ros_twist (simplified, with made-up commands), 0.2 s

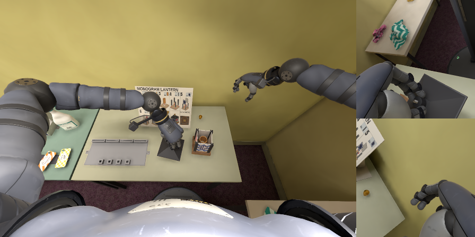R 575 -280 292, 0 0 -100, 87 50 0, 55, tips 15 12 124, 24 82 126, 7 82 125, -10 40 66, -21 39 59. L 353 42 192, 0 0 -100, 64 76 0, 11, tips 15 -31 124, 24 -56 125, 6 -58 124, -10 -41 57, -21 -40 52. Base. Camera 120 3 757, 55 2 -83, 4 -100 0

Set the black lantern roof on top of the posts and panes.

right_twist: {linear: {x: 0.000, y: 0.000, z: 0.000}, angular: {x: 0.00, y: 0.00, z: 0.00}}
right_gripper: {position: 0.055}
right_thumb: {thumb_x: 0.000, thumb_y: 0.000, thumb_z: 0.000}
right_index: {index_x: 0.000, index_y: 0.000, index_z: 0.000}
right_middle: {middle_x: 0.000, middle_y: 0.000, middle_z: 0.000}
right_ring: {ring_x: 0.000, ring_y: 0.000, ring_z: 0.000}
right_little: {little_x: 0.000, little_y: 0.000, little_z: 0.000}
left_twist: {linear: {x: 0.094, y: -0.206, z: 0.054}, angular: {x: 0.01, y: -0.01, z: 0.11}}
left_gripper: {position: 0.000}
left_thumb: {thumb_x: 0.000, thumb_y: 0.000, thumb_z: 0.000}
left_index: {index_x: 0.000, index_y: 0.000, index_z: 0.000}
left_middle: {middle_x: 0.000, middle_y: 0.000, middle_z: 0.000}
left_ring: {ring_x: 0.000, ring_y: 0.000, ring_z: 0.000}
left_little: {little_x: 0.000, little_y: 0.000, little_z: 0.000}
cmd_vel: {linear: {x: 0.000, y: 0.000}, angular: {z: 0.00}}
